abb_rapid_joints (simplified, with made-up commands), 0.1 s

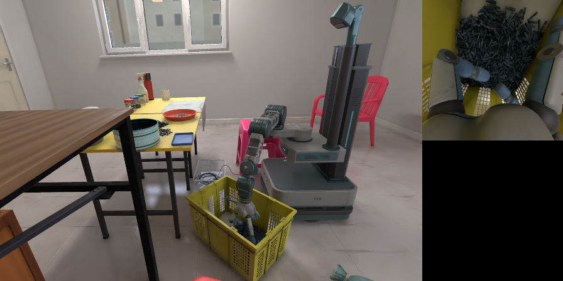R joints -5 -55 85 66 0 29 -135, 450 394 160, 1 1 -100, -97 -24 -1, 22, tips 0 -20 127, 124 0 138, 0 21 127, -124 0 138. Torso joints 153. Camera 572 1282 997, 4 -93 -36, -100 -3 -3
MoveAbsJ [-5.2,-54.5,84.8,65.6,0.4,29.0,-134.6], v10, fine, tool0;
g_MoveTo 21.9;
Set_thumb [0.0,-20.2,127.4];
Set_index [124.2,0.0,137.9];
Set_middle [0.0,20.6,127.4];
Set_ring [-124.4,0.0,137.8];
Set_torso [153.0];

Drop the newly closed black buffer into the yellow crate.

MoveAbsJ [-1.4,-58.9,72.4,74.0,0.3,33.5,-134.0], v500, fine, tool0;
g_MoveTo 22.0;
Set_thumb [0.0,-20.4,127.9];
Set_index [123.8,0.0,137.9];
Set_middle [0.0,20.8,128.0];
Set_ring [-124.0,0.0,138.0];
